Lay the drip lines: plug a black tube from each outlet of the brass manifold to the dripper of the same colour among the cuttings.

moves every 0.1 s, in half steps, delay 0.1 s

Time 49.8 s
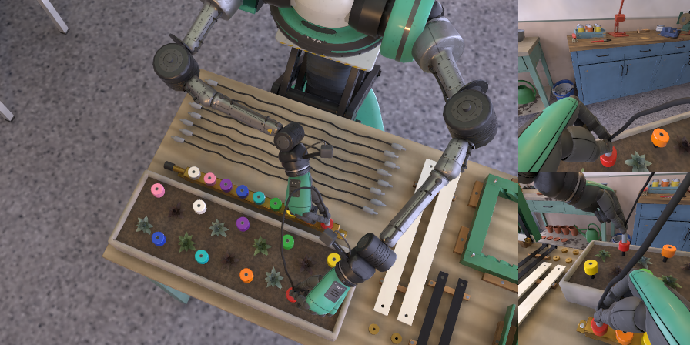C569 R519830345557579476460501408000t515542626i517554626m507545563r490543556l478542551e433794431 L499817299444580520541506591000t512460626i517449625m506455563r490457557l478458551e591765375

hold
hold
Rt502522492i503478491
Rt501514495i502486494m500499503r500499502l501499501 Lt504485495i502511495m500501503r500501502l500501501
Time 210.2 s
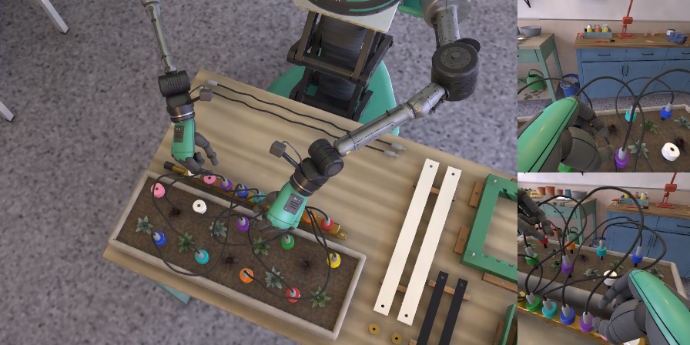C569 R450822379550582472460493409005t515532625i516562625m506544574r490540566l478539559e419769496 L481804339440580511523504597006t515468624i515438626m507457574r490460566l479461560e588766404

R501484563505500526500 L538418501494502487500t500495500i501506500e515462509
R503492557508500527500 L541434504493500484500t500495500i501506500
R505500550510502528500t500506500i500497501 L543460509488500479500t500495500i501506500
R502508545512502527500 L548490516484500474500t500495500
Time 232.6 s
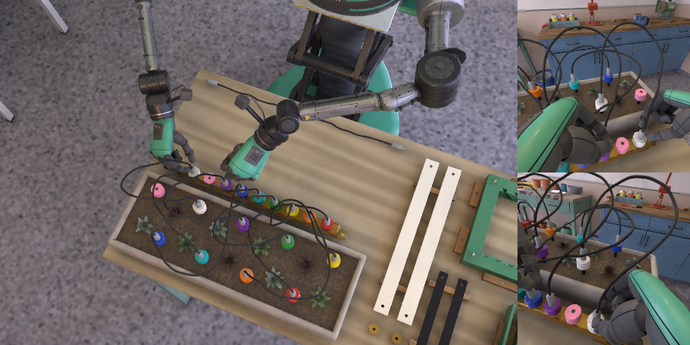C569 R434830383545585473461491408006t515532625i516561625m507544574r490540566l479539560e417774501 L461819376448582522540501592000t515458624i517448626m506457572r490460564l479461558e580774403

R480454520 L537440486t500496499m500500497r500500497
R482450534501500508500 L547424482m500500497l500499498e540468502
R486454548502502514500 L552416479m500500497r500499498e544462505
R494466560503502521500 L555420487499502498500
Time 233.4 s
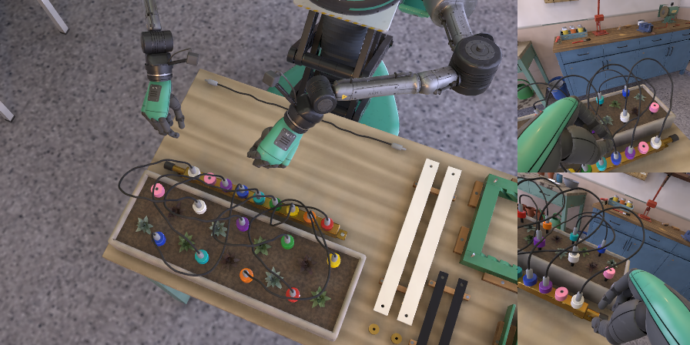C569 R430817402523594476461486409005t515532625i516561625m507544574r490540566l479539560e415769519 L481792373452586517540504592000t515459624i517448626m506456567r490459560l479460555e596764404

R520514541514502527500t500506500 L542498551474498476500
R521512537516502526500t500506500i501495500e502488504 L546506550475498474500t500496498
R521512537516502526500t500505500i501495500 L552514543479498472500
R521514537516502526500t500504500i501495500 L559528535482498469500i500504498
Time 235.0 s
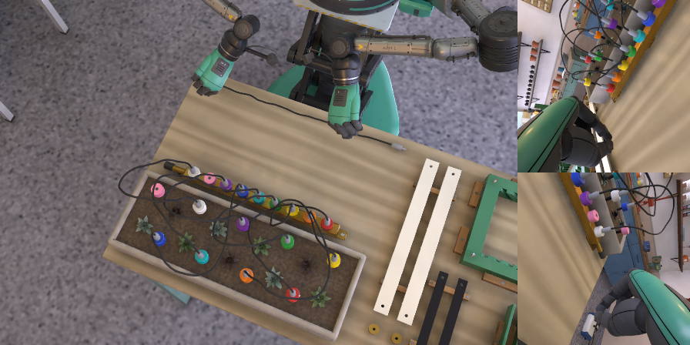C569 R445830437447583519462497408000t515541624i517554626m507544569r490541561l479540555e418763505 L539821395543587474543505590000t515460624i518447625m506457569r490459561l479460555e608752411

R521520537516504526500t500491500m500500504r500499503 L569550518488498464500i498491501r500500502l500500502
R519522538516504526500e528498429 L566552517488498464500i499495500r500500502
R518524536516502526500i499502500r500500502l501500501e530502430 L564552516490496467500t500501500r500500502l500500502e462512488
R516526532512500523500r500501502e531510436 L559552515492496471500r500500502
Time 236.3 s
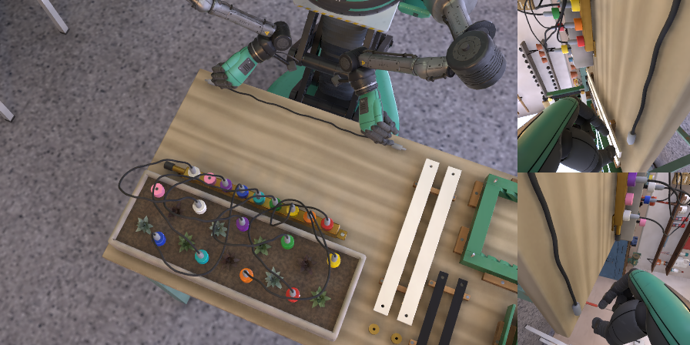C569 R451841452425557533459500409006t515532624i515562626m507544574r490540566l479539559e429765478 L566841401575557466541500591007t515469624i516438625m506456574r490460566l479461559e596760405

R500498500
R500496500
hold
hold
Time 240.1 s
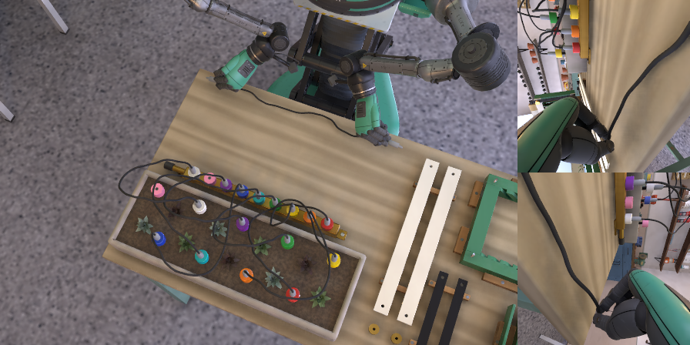C569 R453844449433568529459498409000t515538625i516553626m507544568r490541561l478541555e428767480 L561844401567568471543497590000t515461625i516445626m507456568r490459561l479460555e599761405

R483444466488506468500 L465430480523504527500r500499498e585474535
R473450473488506468500l501500500 L475432487525504526500m500500498l500499499e584488537
R470450481488508468500m500500501r500500501 L482430495526504528500e579494541
R471454489490508467500 L485434500527504527500m500500499
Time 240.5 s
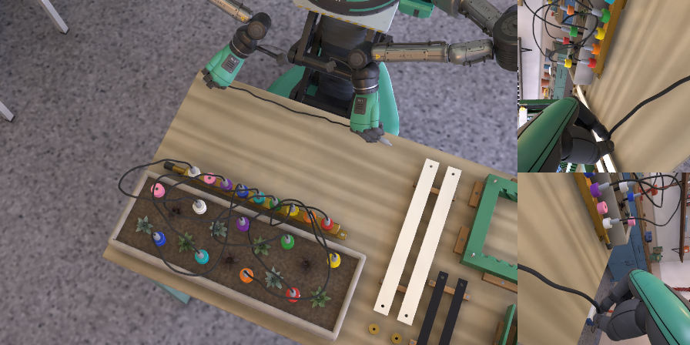C569 R449832442453585524454500411000t516537624i516552626m507544566r490542559l478541554e420761499 L553829398551585483547490588000t515461625i516445626m507456566r490458558l479459553e617755413

R471452484488506468500r500499501l500500501 L477434493527502525500
R470456476488506468500m500500501r500499501 L470436482527502525500l500500499
R464456468488508468500 L464438477527502525500
R460458463488508468500m500500501 L458440475527502525500
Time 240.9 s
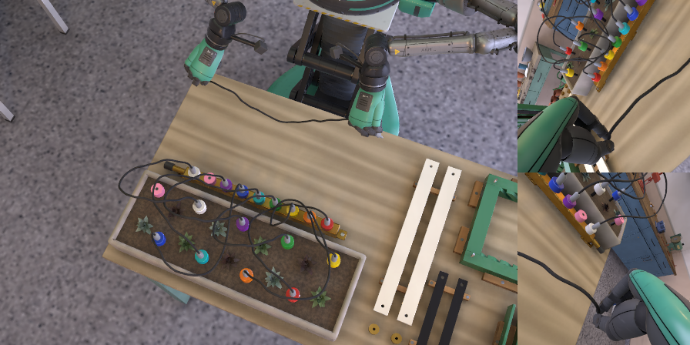C569 R444823438476595518450504413000t516537624i516552626m507544568r490541560l478540555e416764517 L547815396532595500551483584000t515461625i516445626m507456565r490458558l478459553e629756419

R455458458489508470500 L450444472526502528500
R449460453491510469500 L442448469526500528500e478490490
R444464446490512467500 L436450465527500525500e464486483
R440464443490512467500 L433452462527500525500e458490479
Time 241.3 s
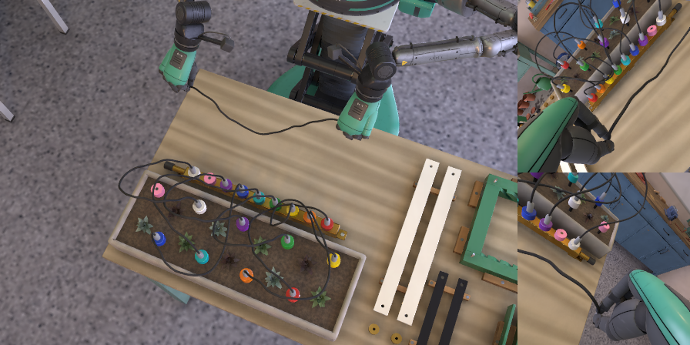C569 R434814428501599512446510416000t516537624i516552626m507544568r490541561l478541555e415766523 L535804391513597519556477580000t515461625i516445626m507456565r490458558l478459552e627755419

R438464444491510469500 L430454461527498527500e457496477
R438464444489510470500 L431456463527498527500l501500501e452500475
R441466445489512470500 L432458464525498526500m500500501
R445468444490512472500 L430460465524498524500m500500502r500501501l500501501
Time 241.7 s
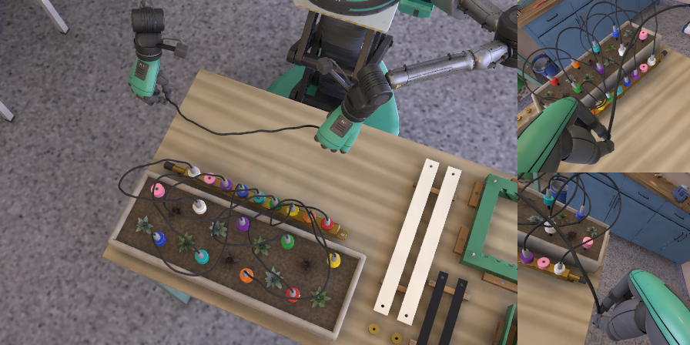C569 R422806415525597503443518420000t516537625i516552626m507544568r490541561l478541555e416765519 L519793383495592539561472575000t515461625i516445626m507456565r490458558l479459553e617753414

R454474441490510476500e507486456 L424470470521498523500l500501501
R467480440489508481500 L415482476515498520500m500500502r500501502l500501502
R482488440490506487500 L407494482509500516500
R495496439491504491500 L401504489504500514500e422508486
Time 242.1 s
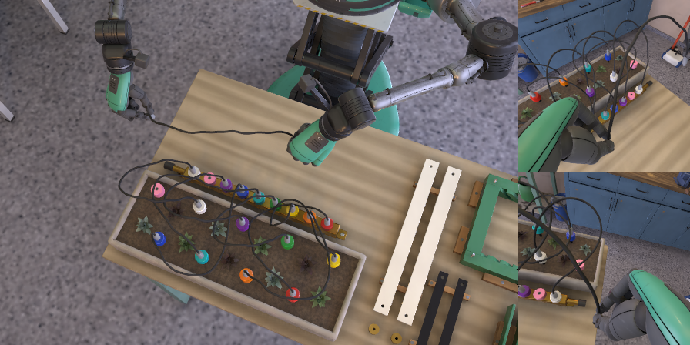C569 R414800402542591494441522422000t516537625i516552626m507544568r490541561l478541555e417763510 L501787377481584551564472571000t515461625i516445626m507456567r490459560l478460554e603755408

R500500436490504493500 L396512493501498513500e417506491
R502500436491504495500 L395514494500498511500m500501501e413510497
R504498435491504495500 L395512494500498511500e406514500
R505504437490504493500 L395516494502498510500e401524509
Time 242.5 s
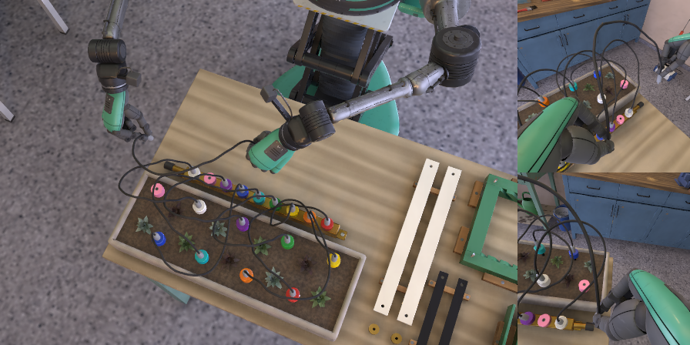C569 R414800388546588488441521422000t516537625i516552626m507544568r490541561l478541555e420763498 L478789375474581553567476570000t515461625i516445626m507456568r490459561l478460555e584757406

R504498435489504494500 L394512492500498511500e396524517
R503498437489504496500 L397512495500498511500e390526529
R504508444491504495500 L412524504498498510500
R503508448488504497500 L428530510494498511500
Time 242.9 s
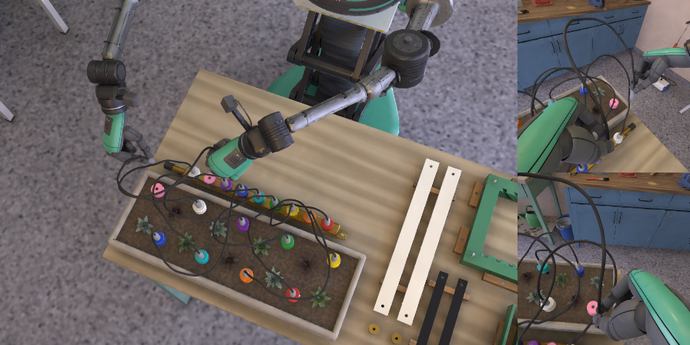C569 R415800374550584481440518422000t516537625i516552626m507544568r490541561l478541555e425764486 L456792374468578554568479570000t515461625i516445626m507457569r490459561l478460555e561762410

R504522463485502500500 L447550504490498511500
R504530479481502506500 L461566495485498511500
R503536492481502506500 L473570492484500509500
R500538500483500505500 L483566492484500507500
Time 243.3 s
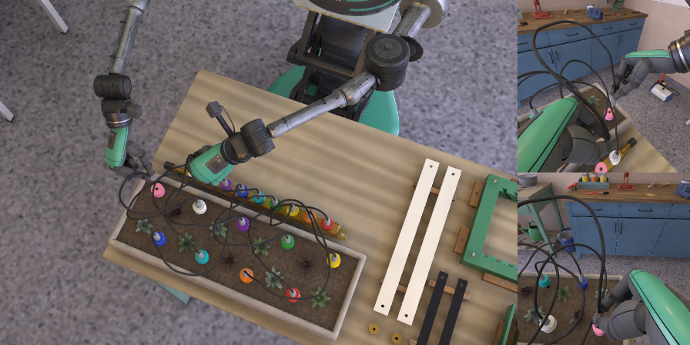C569 R415805366548582470438508422000t516537625i516552626m507544568r490541561l478541555e426768482 L444804374461579547569491572000t515461625i516445626m507457569r490459561l478460555e552770413

R499530503489500505500 L493548494487500506500e509514491
R503518503493500503500 L499526498493498503500m500500499e512504493
R503508503 L502510499m500499498r500500499l500499499e507500497
R501502502 Lr500499498l500499498
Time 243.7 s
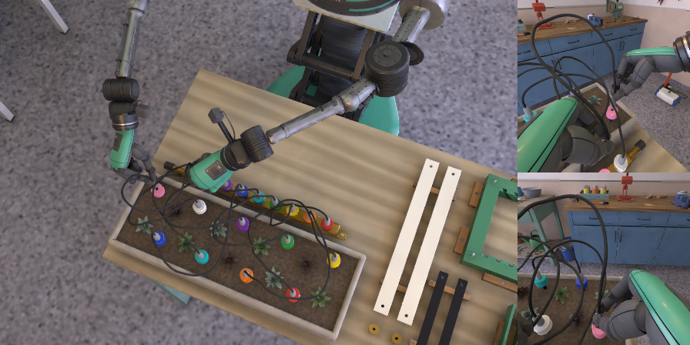C569 R415811366546581464438501421000t516537625i516552626m507544568r490541561l478541555e423772486 L443813373459581541569498573000t515461625i516445626m507457568r490459561l478460555e554774411

Lm500499498
Lm500500498
Lr499500499
hold
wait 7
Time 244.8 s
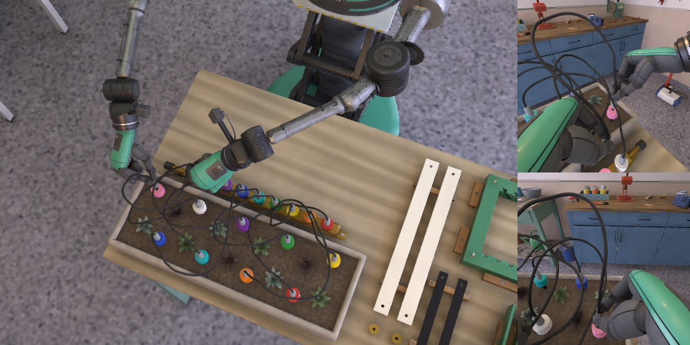C569 R415811366546581464438501421000t516537625i516552626m507544568r490541561l478541555e423772487 L443814373458581541569498573000t515461625i516445626m507456565r490458558l478459553e554774411

hold
hold
hold
hold
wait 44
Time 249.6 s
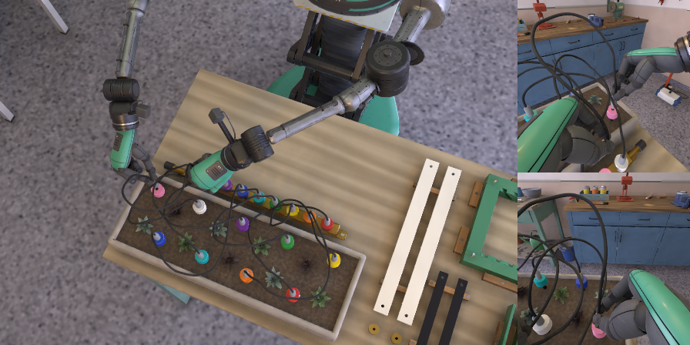C569 R415811366546581464438501421000t516537624i516552626m507544568r490541561l478541555e423772487 L443814373458581541569498573000t515461625i516445626m507456565r490458558l478459553e554774411

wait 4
R504502500502500504500 L511520506
R509504500502502510500 L522542510499502503500
R505506498 L526548508
R498508496 L523544507
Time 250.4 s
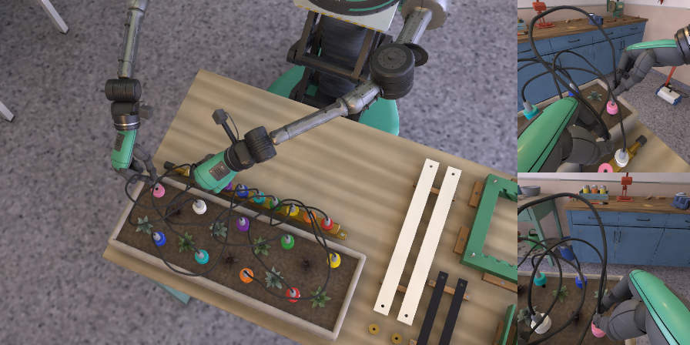C569 R416812366544583465438499422000t516537624i516552626m507544568r490541561l478541555e423771487 L445818374458581541569499572000t515461625i516445626m507456565r490458558l478459553e558775409

R494510496 L514538507501500502500
R493510499 L509532505
R496512502e501496497 L505522502501500502500
R501516502e501498502 L504514500
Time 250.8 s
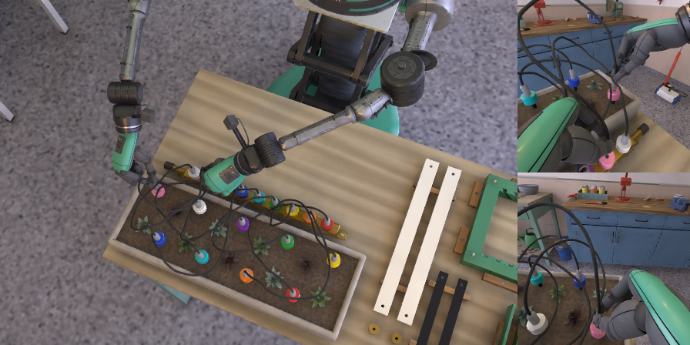C569 R415814365542583465437499422000t516537624i516552626m507544568r490541561l478541555e423772486 L448827375457580541569500572000t515461625i516445626m507456565r490458558l478459553e563779407

R503528503 L504510500
R502538504 L502510499
R499536503 L499514498
L498520496
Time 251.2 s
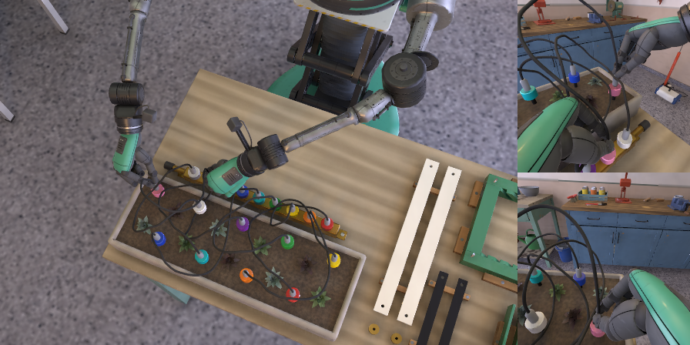C569 R415816366542583463437497422000t516537624i517552626m507544568r490541561l478541555e423772486 L449829375457580541569500572000t515461625i516445626m507456565r490458558l478459553e563781407

L500530496
L501542497
L501544497m500500501r500500501
Lm500500502l501500501
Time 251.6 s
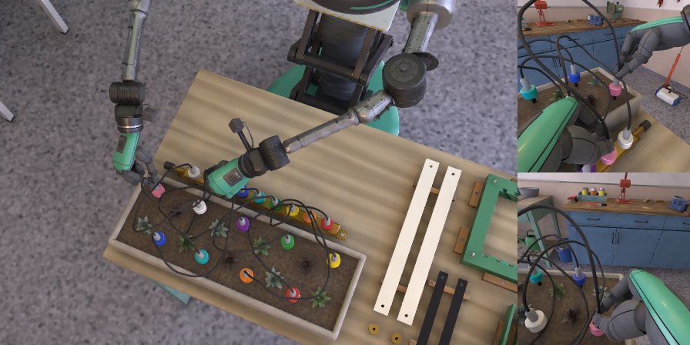C569 R415816366542583463437497422000t516537624i517552626m507544568r490541561l478541555e423773486 L449830375455579541569502573000t516461625i516446626m507456565r490458558l478459553e563782407

hold
Lm500501502r500500501l501501501
Lr500501501l500501501
Lr500501501
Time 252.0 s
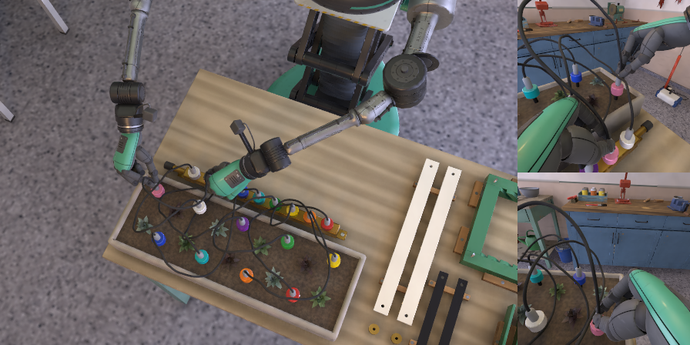C569 R415816366542583463437497422000t516537624i517552626m507544568r490541561l478541555e423773486 L450830374454579541569502573000t517461625i516445627m507456567r490458559l479459554e564783407

R497536497 L496522506m500500501
R496544495 L496492506e502476499
R497550497 L496478502
R497554499 L495474498r500500501l501500501
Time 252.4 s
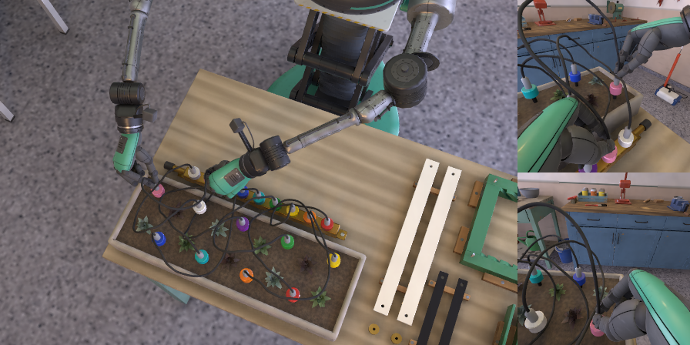C569 R415817366542582462437497422000t516537624i517552626m507544568r490541561l478541555e423773486 L450829375456580541569501572000t517461625i516445626m507456568r490459560l478460555e564781407

R499550503 L497482497
R501552502 L498494495m500500499r500499499l501499499
R500536500 Lm500500498r500499498
R500508500509498500500 Lm500500497r500499498l500499498
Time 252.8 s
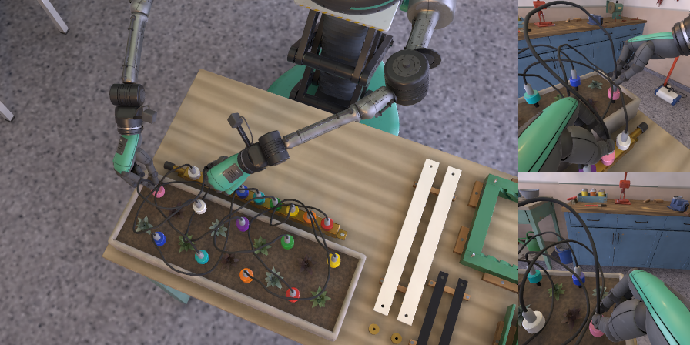C569 R415818366543582462437496422000t517536625i517552626m507544568r490541561l478541555e423774486 L450825376457580541569500572000t517461625i516445626m507456568r490459561l479460555e564778407

R500500500 Lr500500498
R500500500 Ll500500499
Lr500500499
Lm500499499
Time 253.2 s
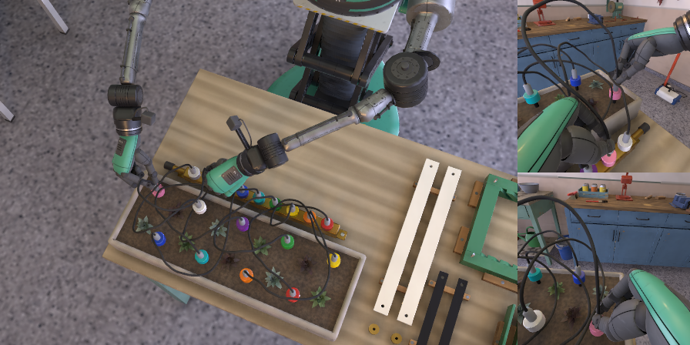C569 R415817366543583465438499422000t516536625i517552626m507544568r490541561l478541555e423773486 L449826375457580542569500572000t517461625i516445626m507456566r490458558l478459553e564778406

hold
hold
hold
L500504500
